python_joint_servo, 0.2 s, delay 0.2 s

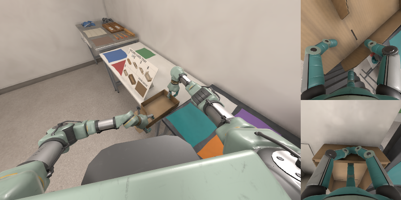R joints 57 20 -45 41 82 -106 -140, 610 -286 841, -5 3 -100, -100 -5 5, 2, tips 0 -5 145, 4 3 146, -15 8 145. L joints 49 23 -89 107 -163 68 8, 408 -54 830, 24 -47 -85, 39 -76 53, 76, tips 0 46 147, 40 -23 147, -39 -23 146. Torso joints 471. Base. Head -10 52. Camera 96 -12 1500, 60 -11 -79, -17 -98 0
right.servo_j([0.993, 0.342, -0.779, 0.707, 1.425, -1.847, -2.435])
right.gripper.move(0.002)
right.move_thumb(0.000, -0.005, 0.145)
right.move_index(0.004, 0.003, 0.146)
right.move_middle(-0.015, 0.008, 0.145)
left.servo_j([0.847, 0.394, -1.552, 1.864, -2.852, 1.188, 0.138])
left.gripper.move(0.076)
left.move_thumb(0.000, 0.046, 0.147)
left.move_index(0.040, -0.023, 0.147)
left.move_middle(-0.039, -0.023, 0.146)
torso.move(0.471)
base.move(0.000, 0.000, 0.000)
head.move(-0.175, 0.908)

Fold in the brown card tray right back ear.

right.servo_j([0.989, 0.328, -0.786, 0.669, 1.404, -1.809, -2.465])
right.gripper.move(0.032)
right.move_thumb(0.000, 0.019, 0.127)
right.move_index(-0.026, -0.016, 0.115)
right.move_middle(0.019, -0.011, 0.119)
left.servo_j([0.888, 0.392, -1.562, 1.897, -2.840, 1.219, 0.158])
left.gripper.move(0.075)
left.move_index(0.041, -0.023, 0.147)
left.move_middle(-0.039, -0.022, 0.146)
